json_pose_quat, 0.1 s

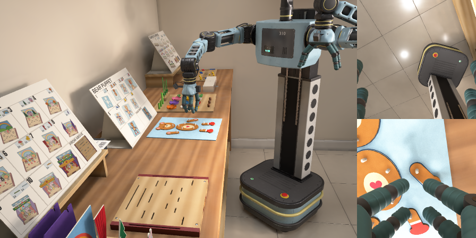R 601 -130 853, 0 0 -100, -90 -44 0, 14, tips 19 -15 131, 19 15 131, -19 15 131, -19 -15 131. L 342 356 1086, 0 0 -100, 25 -97 0, 112, tips 19 66 131, 19 -66 131, -19 -66 131, -19 66 131. Base. Camera 1446 947 1343, -54 -76 -37, -80 60 -7
{"right": {"position": [0.601, -0.130, 0.853], "rotation": [0.000, 0.847, -0.531, 0.001], "gripper": 0.014, "thumb": [0.019, -0.015, 0.131], "index": [0.019, 0.015, 0.131], "middle": [-0.019, 0.015, 0.131], "ring": [-0.019, -0.015, 0.131]}, "left": {"position": [0.342, 0.356, 1.086], "rotation": [0.001, 0.992, 0.123, 0.002], "gripper": 0.112, "thumb": [0.019, 0.066, 0.131], "index": [0.019, -0.066, 0.131], "middle": [-0.019, -0.066, 0.131], "ring": [-0.019, 0.066, 0.131]}, "base": [0.000, 0.000, 0.000]}

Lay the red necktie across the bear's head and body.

{"right": {"position": [0.600, -0.130, 0.855], "rotation": [0.001, 0.847, -0.531, 0.000], "thumb": [0.019, -0.016, 0.131], "index": [0.019, 0.016, 0.131]}, "left": {"rotation": [0.000, 0.992, 0.123, 0.002]}}
